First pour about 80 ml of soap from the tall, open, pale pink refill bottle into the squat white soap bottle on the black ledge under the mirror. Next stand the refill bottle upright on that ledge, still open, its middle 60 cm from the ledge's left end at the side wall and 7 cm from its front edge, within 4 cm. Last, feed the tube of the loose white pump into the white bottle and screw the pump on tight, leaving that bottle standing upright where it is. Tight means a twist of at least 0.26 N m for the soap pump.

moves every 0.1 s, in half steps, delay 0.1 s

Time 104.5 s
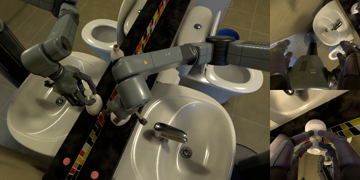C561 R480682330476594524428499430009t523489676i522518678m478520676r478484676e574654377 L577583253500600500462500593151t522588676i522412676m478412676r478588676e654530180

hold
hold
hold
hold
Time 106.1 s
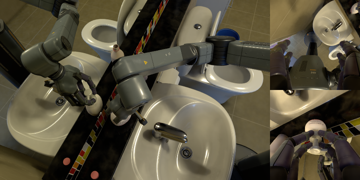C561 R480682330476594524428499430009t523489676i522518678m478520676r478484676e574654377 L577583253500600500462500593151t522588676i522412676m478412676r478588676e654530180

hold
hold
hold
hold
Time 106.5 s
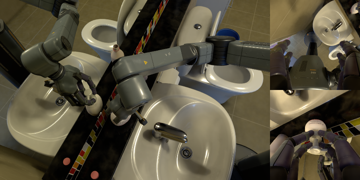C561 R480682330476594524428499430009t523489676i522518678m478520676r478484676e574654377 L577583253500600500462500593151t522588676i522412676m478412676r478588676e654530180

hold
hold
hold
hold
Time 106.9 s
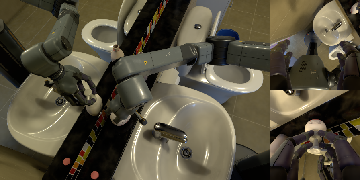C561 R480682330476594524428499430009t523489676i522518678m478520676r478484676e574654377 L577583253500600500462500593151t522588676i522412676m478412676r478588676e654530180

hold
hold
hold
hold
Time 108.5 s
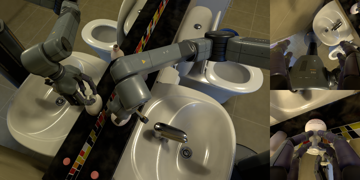C561 R480682330475594523437502422010t522487676i522516678m478518677r478483678e573650380 L576584254500600500463500593151t522588676i522412676m478412676r478588676e654530180

R503504505498448500500
R503504505498446500500
R501504504498446500500
R501504504500446500500
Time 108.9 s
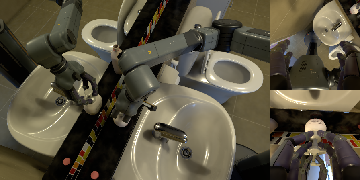C561 R481682330469594512471502404009t521488676i522516678m478519677r478483678e579645388 L576583254500600500463500593151t522588676i522412676m478412676r478588676e654530180

R500504502500446500500
R500504502498448500500
R499504504498448500500
R499504504498448500500
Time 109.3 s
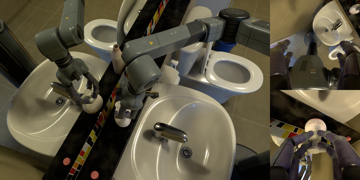C561 R481682330467594499510503401009t521488676i522516678m478519677r478483678e585639395 L576584254500600500463500593151t522588676i522412676m478412676r478588676e654530180

R498504502498458500500e515500509
R498504500498470498500
R498504498498484498500
hold
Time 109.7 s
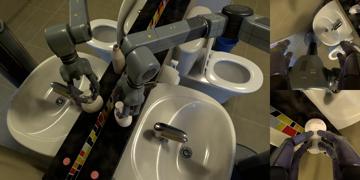C561 R481682331469594490537503407009t521488676i522516678m478519677r478483678e587637397 L576584254500600500463500593151t522588676i522412676m478412676r478588676e654530180

hold
hold
hold
hold
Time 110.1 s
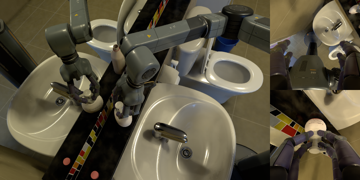C561 R481682331469594490538503408009t521488676i522516678m478519677r478483678e587637397 L576584254500600500463500593151t522588676i522412676m478412676r478588676e654530180

hold
hold
hold
hold
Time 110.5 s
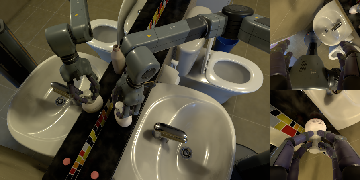C561 R481682331469594490538503408009t521488676i522516678m478519677r478483678e587637397 L576584254500600500463500593151t522588676i522412676m478412676r478588676e654530180

hold
hold
hold
hold
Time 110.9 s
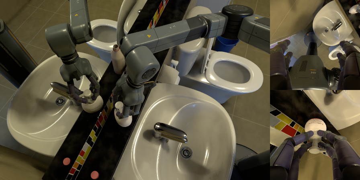C561 R481682331469594490538503408009t521488676i522516678m478519677r478483678e587637397 L576584254500600500463500593151t522588676i522412676m478412676r478588676e654530180

hold
hold
hold
hold
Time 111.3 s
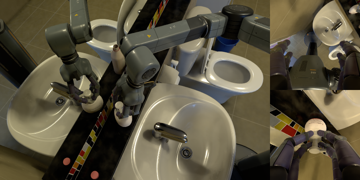C561 R481682331469594490538503408009t521488676i522516678m478519677r478483678e587637397 L576584254500600500463500593151t522588676i522412676m478412676r478588676e654530180

hold
hold
hold
hold
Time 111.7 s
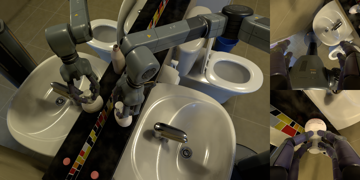C561 R481682331469594490538503408009t521488676i522516678m478519677r478483678e587637397 L576584254500600500463500593151t522588676i522412676m478412676r478588676e654530180

hold
hold
hold
hold
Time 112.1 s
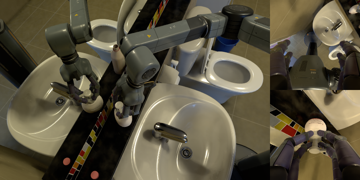C561 R481682331469594490538503408009t521488676i522516678m478519677r478483678e587637397 L576584254500600500463500593151t522588676i522412676m478412676r478588676e654530180

hold
hold
hold
hold
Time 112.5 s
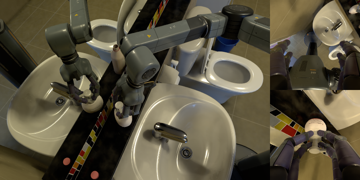C561 R481682331469594490538503408009t521488676i522516678m478519677r478483678e587637397 L576584254500600500463500593151t522588676i522412676m478412676r478588676e654530180

hold
hold
hold
hold
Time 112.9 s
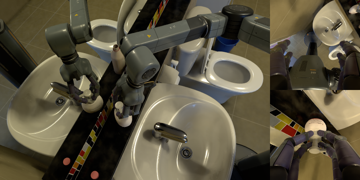C561 R481682331469594490538503408009t521488676i522516678m478519677r478483678e587637397 L576584254500600500463500593151t522588676i522412676m478412676r478588676e654530180

hold
hold
hold
hold
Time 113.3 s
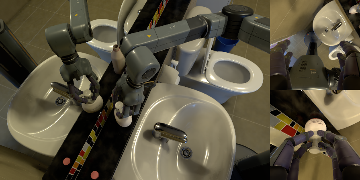C561 R481682331469594490538503408009t521488676i522516678m478519677r478483678e587637397 L576584254500600500463500593151t522588676i522412676m478412676r478588676e654530180

R504508501
R508512503
R506518501501500496500
R500524500501500494500t502501500r500508496
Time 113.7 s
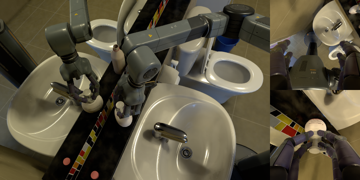C561 R482682331468594490538503408009t521488676i522516678m478519677r478483678e588637398 L576584254500600500462500593151t522588676i522412676m478412676r478588676e654530180

R498530500t502502500r500511496
R496536501499500492500t502503500r500513495
Rt501504500
R498536502t499503499
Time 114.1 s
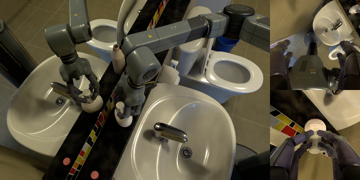C561 R481682331469594490539502408008t524489676i522516677m478518676r478483677e588637397 L577583254499600500463500593151t522588676i522412676m478412676r478588676e654530180

Rt498503499
hold
Rt499499499r500508498
Rt498498499r500509498
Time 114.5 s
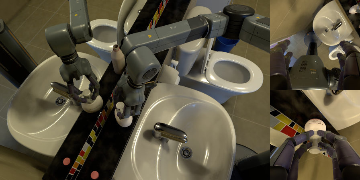C561 R481682331469594489539502408008t523489676i522516677m478518676r478483677e587637397 L577584254499600500463500593151t522588676i522412676m478412676r478588676e654530180

Rt497498499
R497536504
Rt497501500
Rt497503501r500509499
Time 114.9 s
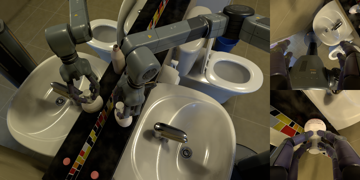C561 R481682330468594489538502408009t522487675i522515677m478518676r478482677e587637397 L577583254500600500462500593151t522588676i522412676m478412676r478588676e654530180

hold
Rt501502500r500509498
Rt501502499r500511497
Rt501503498r500512496
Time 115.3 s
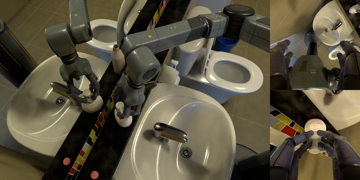C561 R481682331468594490538503408009t523488676i522516677m478518676r478482677e587637397 L577583254499600500462500593151t522588676i522412676m478412676r478588676e654530180

hold
Rt499503499
Rt498503499
hold
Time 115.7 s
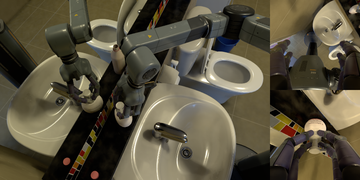C561 R481682330469594489539502408008t523488676i522516677m478518676r478482677e587637397 L577583254499600500463500593151t522588676i522412676m478412676r478588676e654530180

hold
Rt499500500r500510498
Rt499500501
hold
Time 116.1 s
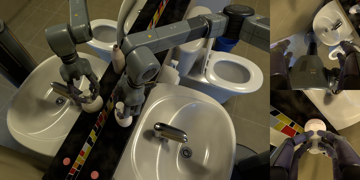C561 R481682330469594489539502408009t522488676i522516677m478518676r478482677e587637397 L577583254499600500463500593151t522588676i522412676m478412676r478588676e654530180

Rt498501501
Rt498502500
Rt498502499
hold
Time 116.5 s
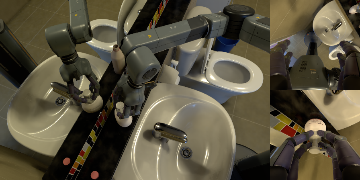C561 R481682331469594489538502408009t522488677i522516677m478518676r478483677e587637397 L577583254499600500463500593151t522588676i522412676m478412676r478588676e654530180

hold
hold
hold
hold
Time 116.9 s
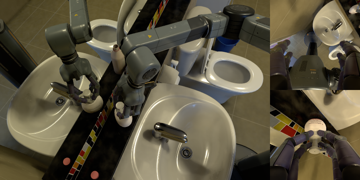C561 R481682330469594489538502408009t522488676i522516677m478518676r478482677e587637397 L577583254499600500463500593151t522588676i522412676m478412676r478588676e654530180

hold
hold
hold
hold
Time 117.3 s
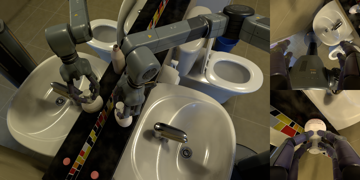C561 R481682330469594489538502408009t522488676i522516677m478518676r478482677e587637397 L577583254499600500463500593151t522588676i522412676m478412676r478588676e654530180

hold
hold
hold
hold
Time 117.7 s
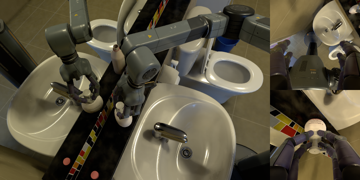C561 R481682330469594489538502408009t522488676i522516677m478518676r478482677e587637397 L577583254499600500463500593151t522588676i522412676m478412676r478588676e654530180

R500538502501504492500
R500538500501510492500
R500540500501520492500
R500540500499530492500
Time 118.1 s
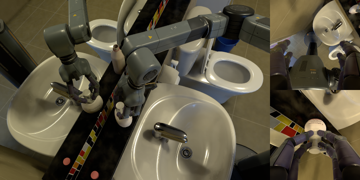C561 R481682330468594491534503406009t522488676i522516677m478518676r478482677e587637397 L577583254499600500463500593151t522588676i522412676m478412676r478588676e654530180

R500540500499534492500
R500540502500538490500
R499540504500540490500t500500499r500508498
R501540504500538490500t500500499r500510498
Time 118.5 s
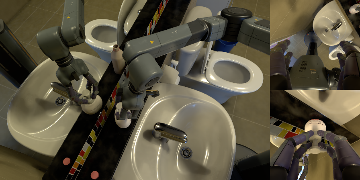C561 R481682329467594498509502400009t522488676i522517678m478519676r478483677e586639395 L577583253499600500462500593151t522588676i522412676m478412676r478588676e654530180

R501540504500536490500r500509498
R504540503500532490500t499501500r500509499
R506540503500522490500t499502500r500508499
R504540503497514491500
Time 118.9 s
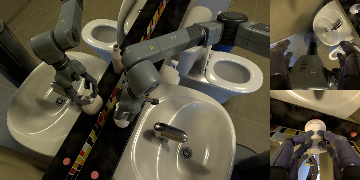C561 R481682330467594506486502401009t522488676i522516678m478519676r478483677e583641392 L577583253500600500463500593151t522588676i522412676m478412676r478588676e654530180

R506540503498508489500
hold
hold
hold
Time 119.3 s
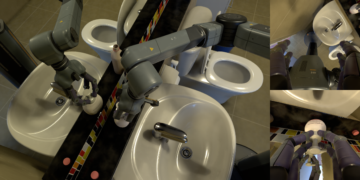C561 R481682330467594508483502402009t522488676i522516678m478519676r478483677e582642392 L577584254500600500463500593151t522588676i522412676m478412676r478588676e654530180

hold
hold
hold
hold
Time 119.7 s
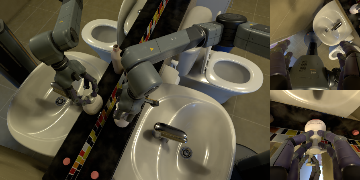C561 R481682330467594508483502402009t522488676i522516678m478519676r478483677e582642392 L577583253500600500463500593151t522588676i522412676m478412676r478588676e654530180

hold
hold
hold
hold
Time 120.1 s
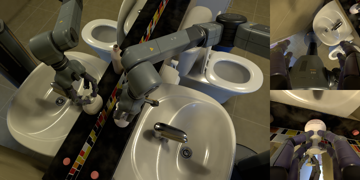C561 R481682330467594508483502402009t522488676i522516678m478519676r478483677e582642392 L577583253500600500463500593151t522588676i522412676m478412676r478588676e654530180

hold
hold
hold
hold
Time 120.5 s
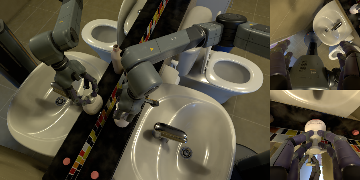C561 R481682330467594508483502402009t522488676i522516678m478519676r478483677e582642392 L577583253500600500463500593151t522588676i522412676m478412676r478588676e654530180

hold
hold
hold
hold
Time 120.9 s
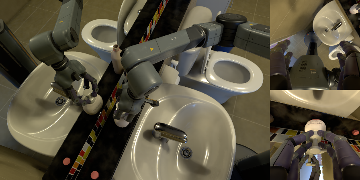C561 R481682330467594508482502402009t522488676i522516678m478519676r478483677e582642392 L577583253500600500463500593151t522588676i522412676m478412676r478588676e654530180

hold
hold
hold
hold
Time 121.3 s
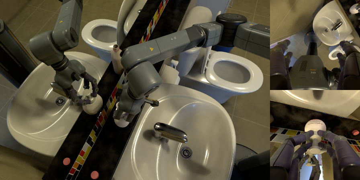C561 R481682330467594508482502402009t522488676i522516678m478519676r478483677e582642392 L577583253500600500463500593151t522588676i522412676m478412676r478588676e654530180

hold
hold
hold
hold
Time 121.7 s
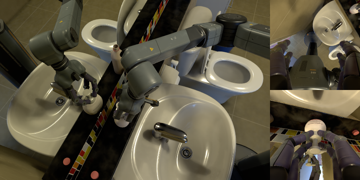C561 R481682330467594508482502402009t522488676i522516678m478519676r478483677e582642392 L577583253500600500463500593151t522588676i522412676m478412676r478588676e654530180

hold
hold
hold
hold
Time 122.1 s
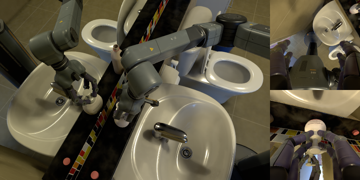C561 R481682330467594508482502402009t522488676i522516678m478519676r478483677e582642392 L577583253500600500463500593151t522588676i522412676m478412676r478588676e654530180

hold
hold
hold
hold
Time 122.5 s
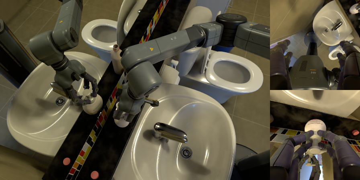C561 R481682330467594508482502402009t522488676i522516678m478519676r478483677e582642392 L577583253500600500463500593151t522588676i522412676m478412676r478588676e654530180

hold
hold
hold
hold
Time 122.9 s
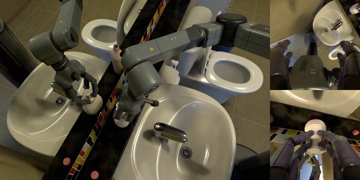C561 R481682330467594508482502402009t522488676i522516678m478519676r478483677e582642392 L577583253500600500463500593151t522588676i522412676m478412676r478588676e654530180

hold
hold
hold
hold
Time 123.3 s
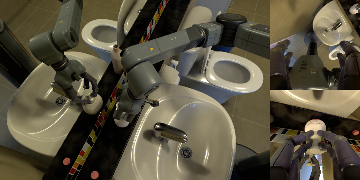C561 R481682330467594508482502402009t522488676i522516678m478519676r478483677e582642392 L577583253500600500463500593151t522588676i522412676m478412676r478588676e654530180

hold
hold
hold
hold
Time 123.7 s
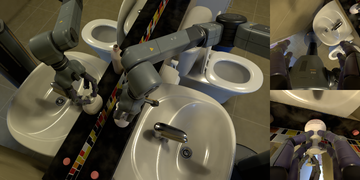C561 R481682330467594508482502402009t522488676i522516678m478519676r478483677e582642392 L577583253500600500463500593151t522588676i522412676m478412676r478588676e654530180

hold
hold
hold
hold
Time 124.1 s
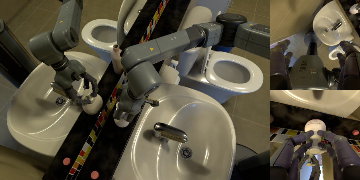C561 R481682330467594508482502402009t522488676i522516678m478519676r478483677e582642392 L577583253500600500463500593151t522588676i522412676m478412676r478588676e654530180

R504540503
hold
hold
hold
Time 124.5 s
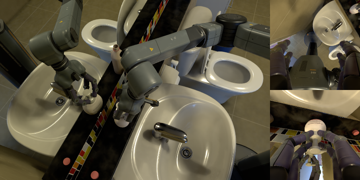C561 R481682330467594508482502402009t522488676i522516678m478519676r478483677e582642391 L577583253500600500463500593151t522588676i522412676m478412676r478588676e654530180

hold
hold
hold
hold
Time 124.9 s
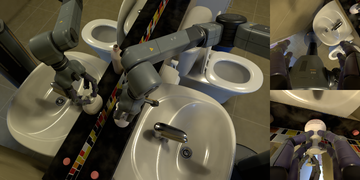C561 R481682330467594508482502402009t522488676i522516678m478519676r478483677e582642391 L577583253500600500463500593151t522588676i522412676m478412676r478588676e654530180

hold
hold
hold
hold
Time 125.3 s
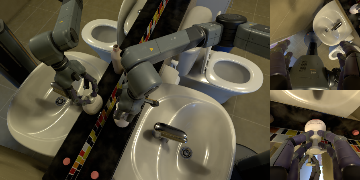C561 R481682330467594508482502402009t522488676i522516678m478519676r478483677e582642391 L577583253500600500463500593151t522588676i522412676m478412676r478588676e654530180

hold
hold
hold
hold
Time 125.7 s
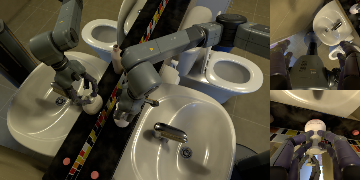C561 R481682330467594508482502402009t522488676i522516678m478519676r478483677e582642391 L577583253500600500463500593151t522588676i522412676m478412676r478588676e654530180

hold
hold
hold
hold
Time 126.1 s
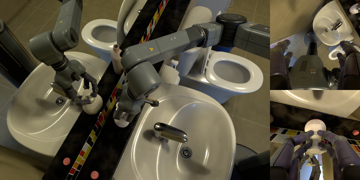C561 R481682330467594508482502402009t522488676i522516678m478519676r478483677e582642391 L577583253500600500463500593151t522588676i522412676m478412676r478588676e654530180

hold
hold
R504542503
R502546502498502489500
